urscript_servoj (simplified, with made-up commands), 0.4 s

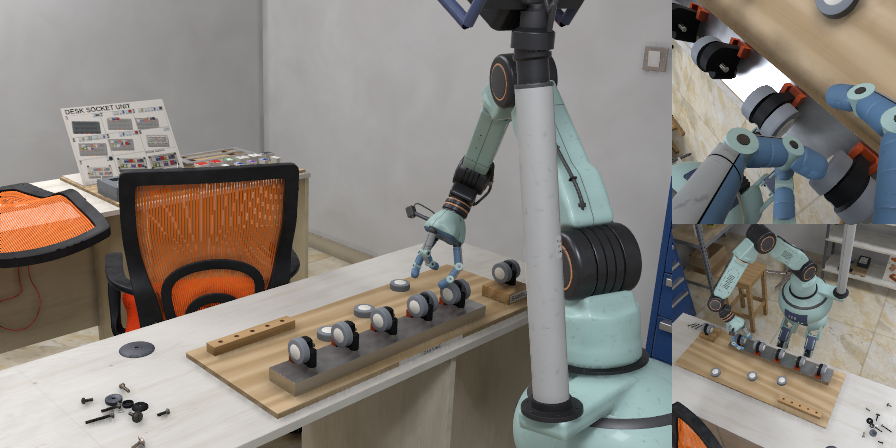R joints 29 30 102 40 66 35, 412 -96 128, 0 59 -80, 0 -80 -59, 60, tips 0 24 112, 39 22 147, -39 23 147. Torso joints 214. Base. Camera -651 1129 748, 71 -64 -30, -67 -75 2
servoj([0.5107, 0.5215, 1.7877, 0.7009, 1.1473, 0.6033])
rq_move(147)
set_thumb([0.000, 0.024, 0.112])
set_index([0.039, 0.022, 0.147])
set_middle([-0.039, 0.023, 0.147])
set_torso([0.214])
set_base([0.000, 0.000, 0.0000])

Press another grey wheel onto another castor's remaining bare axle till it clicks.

servoj([0.2758, 0.4990, 1.6111, 0.0885, 0.8732, 1.2436])
rq_move(148)
set_thumb([0.000, 0.024, 0.114])
set_middle([-0.039, 0.022, 0.146])
